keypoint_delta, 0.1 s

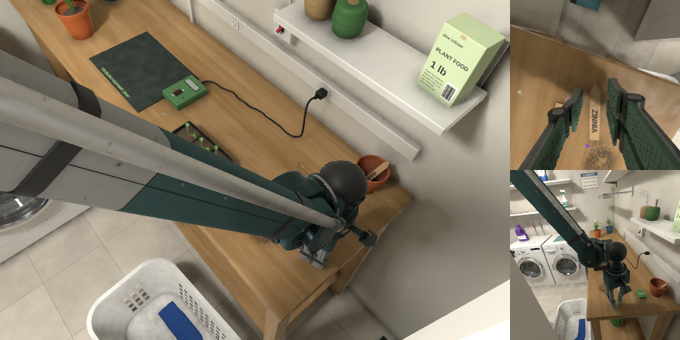R 152 855 342, 0 100 0, -53 0 -85, 37. Camera 896, 0 83 56, 100 0 0

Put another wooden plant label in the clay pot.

R500512500
